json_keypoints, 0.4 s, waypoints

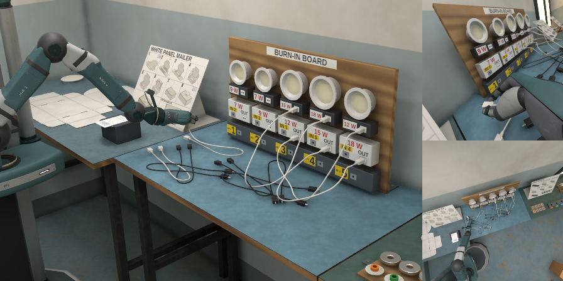R 298 651 89, -26 86 -44, 96 29 1, 3, tips 16 35 125, 16 61 126, 7 45 62. Base. Camera 1771 -668 802, -67 64 -38, 71 71 -5
{"arm": {"points": [328.6, 548.1, 141.8, 286.5, 647.8, 88.7, 308.5, 654.6, 89.0], "thumb": [15.8, 34.8, 125.0], "index": [15.7, 60.8, 126.5], "middle": [6.7, 44.9, 62.5]}, "base": [0.0, 0.0, 0.000]}

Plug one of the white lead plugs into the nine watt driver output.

{"arm": {"points": [433.4, 538.0, 164.9, 408.4, 640.4, 106.7, 428.2, 643.5, 107.0], "thumb": [16.3, 47.8, 120.5], "index": [17.2, 47.8, 122.0], "middle": [6.6, 45.0, 62.9]}, "base": [-0.1, 0.0, 0.000]}
